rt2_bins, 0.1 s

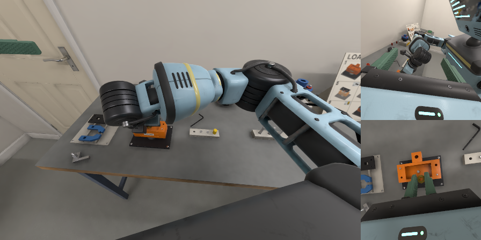R 504 24 115, 51 -12 -85, -24 -97 0, 18. L 439 198 375, -11 -99 -7, -99 11 -1, 110. Base. Head -14 47. Camera 193 -19 446, 66 -16 -73, -24 -97 0

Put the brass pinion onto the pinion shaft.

0 133 129 124 128 128 121 255 128 128 128 128 128 128 0 128 128 128 128 128
